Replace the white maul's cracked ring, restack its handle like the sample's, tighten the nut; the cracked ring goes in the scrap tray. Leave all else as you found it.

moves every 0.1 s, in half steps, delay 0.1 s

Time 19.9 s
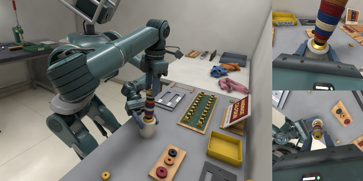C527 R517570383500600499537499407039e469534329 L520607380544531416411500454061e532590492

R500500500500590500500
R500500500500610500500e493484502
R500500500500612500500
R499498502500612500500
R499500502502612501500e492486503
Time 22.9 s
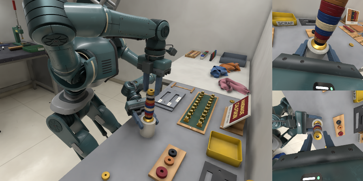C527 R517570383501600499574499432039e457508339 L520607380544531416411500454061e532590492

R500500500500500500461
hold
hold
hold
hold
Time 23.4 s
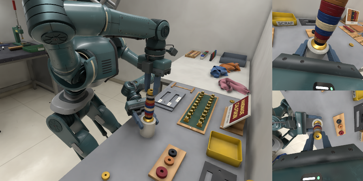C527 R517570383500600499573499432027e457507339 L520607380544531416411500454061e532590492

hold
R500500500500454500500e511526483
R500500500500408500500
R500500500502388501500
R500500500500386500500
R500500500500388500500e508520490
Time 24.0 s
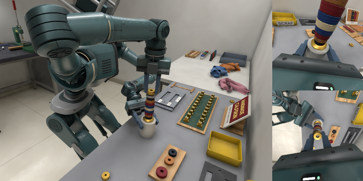C527 R517570383501600500599499489027e459513336 L520607380544531416411500454061e532590492

R500500500500388500500
R500500500500386500500
R500500500500386500500
R500500500500388500500e508516495
R500500500500388500500
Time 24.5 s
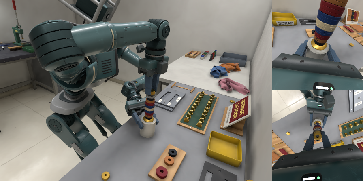C527 R517570383500600500559500580027e462519333 L520607380544531416411500454061e532590492

R500500500500386500500e505506498
R500500500500386500500
R499500502500386500500
R500500500500388500500e506514496
R500500500500388500500
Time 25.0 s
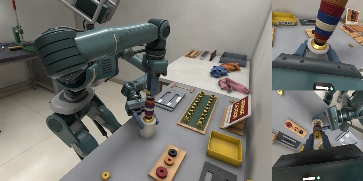C527 R517570383500600500460500592027e464522331 L520607380544531416411500454061e532590492

R500500500500386500500
R500500500500386500500e508514497
R500500500500388500500
R500500500500388500500
R500500500502386501500e506514496
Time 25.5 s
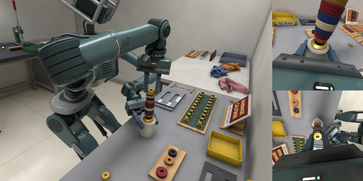C527 R517569383499600500401500512027e466526330 L520607380544531416411500454061e532590492

R500500500500386500500
R499500502500388500500
R500500500502388501500e505512498
R500500500502386501500
R499500502500386500500
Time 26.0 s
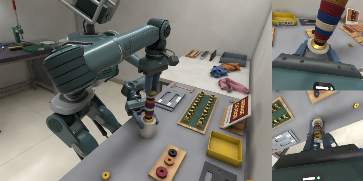C527 R517569383499600499440499420027e468530330 L520607380544531416411500454061e532590492

R499500502501386498500e505512498
R500500500502386501500
R500500500502396501512
R500500500500434500500
R500500500500476500500
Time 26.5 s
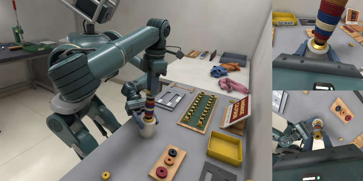C527 R517569383500600499533499406036e470534329 L520607380544531416411500454061e532590492

hold
R500502500500508500500
R500502500500546500500e493488502
R500500500500588500500
R500498500500610500500
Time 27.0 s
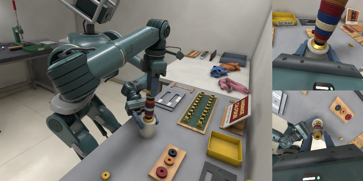C527 R517570383500600499515499401039e469533329 L520607380544531416411500454061e532590492

R500500500500612500500e493486502
R500500500500612500500
R500500500500612500500
R500500500500614500500e492484503
R500500500500614500500
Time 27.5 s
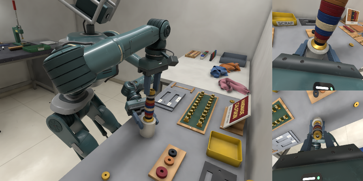C527 R517570383499600500417499445039e467529330 L520607380544531416411500454061e532590492

R500500500500614500500
R500500500500614500500e492486503
R500498500500612500500
R500498500500612500500
R502500501500612500500e492484503
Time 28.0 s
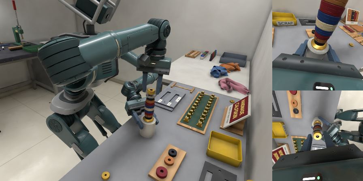C527 R517569383499600500406499535039e466526330 L520607380544531416411500454061e532590492

R500502500500612500500
R500500500500614500500
R500500500500614500500e489480506
R500500500500614500500
R500500500500612500500
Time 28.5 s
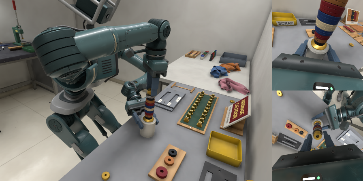C527 R517569383500600501494499600039e463521332 L520607380544531416411500454061e532590492

R500500500500612500500
R500500500500612500500e491476512
R500500500499612502500
R500498500500614500500
R500500500500614500500
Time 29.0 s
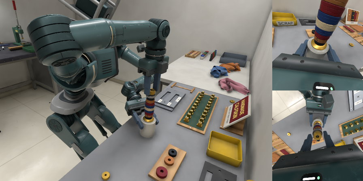C527 R517569383500600500577500564039e461517334 L520607380544531416411500454061e532590492

R500500500500614500500
R500500500500612500500e498490506
R500500500500612500500
R500500500500606500500
R500500500499598502500e488466521
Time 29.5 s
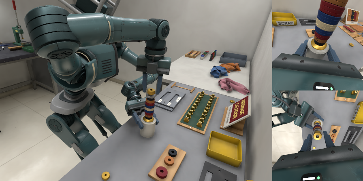C527 R517569383501600500594499466039e459513335 L520607380544531416411500454061e532590492

R500500500500570500500e483458528
R500500500500532500500
R500500500500508500500
R501500498500500500461
hold
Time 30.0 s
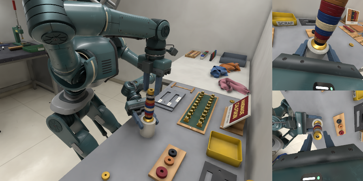C527 R517570383500600500573500431038e457507339 L520607380544531416411500454061e532590492

hold
hold
hold
hold
R500500500500454500500e511524483
R500500500500408500500
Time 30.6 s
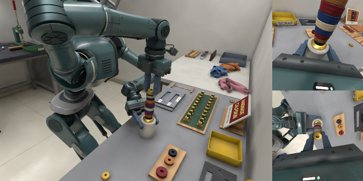C527 R517569383500600500575499434027e457507339 L520607380544531416411500454061e532590492

R500500500500388500500
R499500502500388500500
R500500500500388500500
R500500500500386500500e507520492
R500500500500386500500
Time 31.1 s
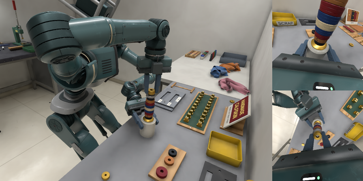C527 R517569383501600500592499540027e461516334 L520607380544531416411500454061e532590492

R500500500500386500500
R500500500500388500500e509516493
R500500500500388500500
R499500502500386500500e505506498
R500500500500386500500
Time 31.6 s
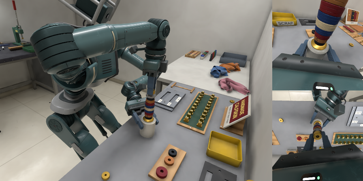C527 R517569383500600500522500598027e463520332 L520607380544531416411500454061e532590492

R500500500500386500500
R500500500500388500500e508514497
R500500500500388500500
R500500500500388500500
R500500500500386500500e508514497
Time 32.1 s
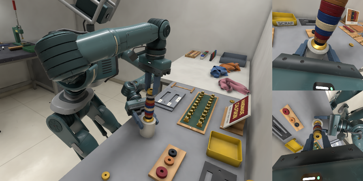C527 R517569383500600500427500568027e464524331 L520607380544531416411500454061e532590492

R500500500500386500500
R500500500500386500500
R500500500500386500500e505510498
R500500500500388500500
R500500500500388500500
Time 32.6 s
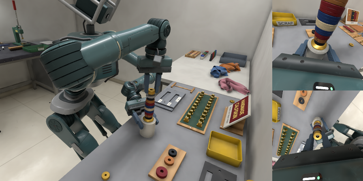C527 R517569383500600500404499471027e467528330 L520607380544531416411500454061e532590492

R500500500500386500500
R500500500500386500500e505512498
R500500500500388500500
R500500500500386500500
R500500500502386501500e505512498
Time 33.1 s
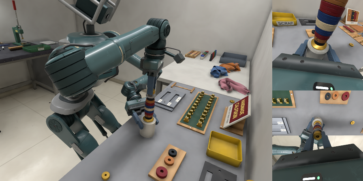C527 R517569383500600499487499401027e469533329 L520607380544531416411500454061e532590492

R500500500502394501512
R499500502500434500500
R499500502500474500500
hold
R500500500502508501500
